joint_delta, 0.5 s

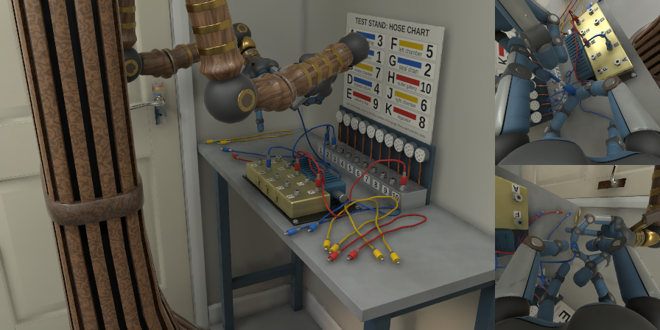R joints 9 6 -29 97 58 -92 -32, 496 132 1099, -21 80 -56, 59 56 58, 52, tips 0 -36 179, 36 0 179, 0 36 179, -36 0 179. L joints -9 -11 25 111 50 -98 7, 483 184 1041, 17 -68 -71, -97 -25 0, 0, tips 0 9 162, 123 0 175, 0 -9 163, -128 0 172. Torso joints 678. Camera -202 -1204 1485, 35 86 -38, 92 -39 -3

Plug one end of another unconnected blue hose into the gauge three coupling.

R494499497491497514497491t500506500i495500500m500495500r505500500 Lt500492493i504500497m500512491r499500499
